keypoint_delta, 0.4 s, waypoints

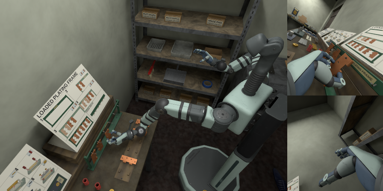R 389 768 1116, -92 -17 -35, -27 -37 89, 81, tips 13 -10 103, 18 89 104, 3 90 105, -11 90 102. L -222 996 597, -96 4 29, 29 8 95, 22, tips 13 -15 91, 14 -62 92, 5 -38 53, -9 -36 47. Base. Camera 1103, 0 73 69, 100 1 0

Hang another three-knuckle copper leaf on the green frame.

R500500500 L479517513491475473504477501t501491498i501510497m500500500r500500501 B500500500
